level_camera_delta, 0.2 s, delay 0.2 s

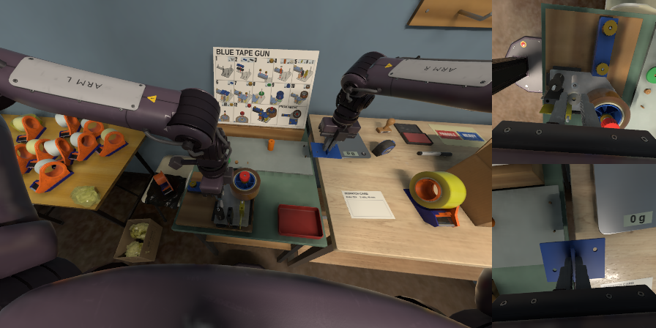R 307 457 426, 0 100 0, 100 0 -10, 5. L -79 448 234, 0 100 -1, 10 1 100, 21. Base. Head 6 53. Camera 1437, 0 80 60, 100 0 0

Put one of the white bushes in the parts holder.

R500501501500500500496 L518500595500500500492 B500500500 E501500
